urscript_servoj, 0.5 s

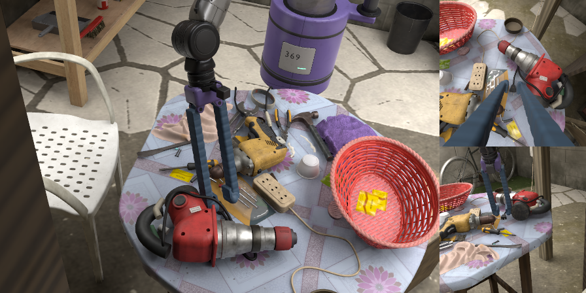R joints 14 49 85 34 39 -90, 918 -70 49, 27 30 -91, 77 -64 2, 33. Torso joints 74. Camera 1755 91 1047, -71 -15 -69, -28 96 8
servoj([0.2439, 0.8542, 1.4846, 0.5965, 0.6875, -1.5646])
rq_move(211)
set_torso([0.074])

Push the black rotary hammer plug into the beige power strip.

servoj([0.2377, 0.8846, 1.4751, 0.6098, 0.6643, -1.5659])
rq_move(210)
